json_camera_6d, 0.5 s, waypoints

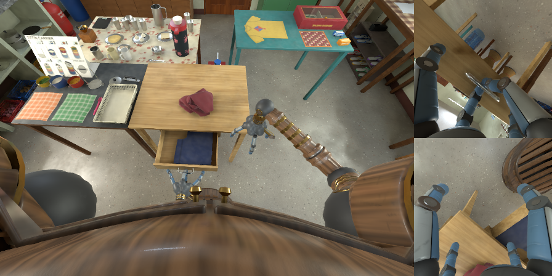R 264 -14 948, 0 44 90, -100 -3 2, 195, tips 0 -110 179, 109 0 179, 0 109 179, -109 0 179. L -142 231 1035, 4 -63 77, -2 77 63, 0, tips 0 9 179, 115 0 177, 0 -3 176, -124 0 174. Base. Camera 1077, 0 -44 -90
{"right": {"position": [0.264, -0.014, 0.948], "rotation": [-0.038, 0.898, -0.439, -0.999, -0.034, 0.016], "gripper": 0.195, "thumb": [0.000, -0.110, 0.179], "index": [0.109, 0.000, 0.179], "middle": [0.000, 0.109, 0.179], "ring": [-0.109, 0.000, 0.179]}, "left": {"position": [-0.142, 0.231, 1.035], "rotation": [0.999, 0.041, -0.023, -0.017, 0.775, 0.632], "gripper": 0.000, "thumb": [0.000, 0.009, 0.179], "index": [0.115, 0.000, 0.177], "middle": [0.000, -0.003, 0.176], "ring": [-0.124, 0.000, 0.174]}, "base": [0.000, 0.000, 0.000]}

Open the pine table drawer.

{"right": {"position": [0.264, -0.014, 0.948], "rotation": [-0.038, 0.898, -0.438, -0.999, -0.035, 0.015], "gripper": 0.195, "thumb": [0.000, -0.110, 0.179], "index": [0.109, 0.000, 0.179], "middle": [0.000, 0.109, 0.179], "ring": [-0.109, 0.000, 0.179]}, "left": {"position": [-0.144, 0.253, 1.022], "rotation": [0.999, 0.043, -0.023, -0.019, 0.776, 0.630], "gripper": 0.000, "thumb": [0.000, -0.019, 0.157], "index": [0.115, 0.000, 0.177], "middle": [0.000, 0.031, 0.146], "ring": [-0.129, 0.000, 0.171]}, "base": [0.000, 0.000, 0.000]}
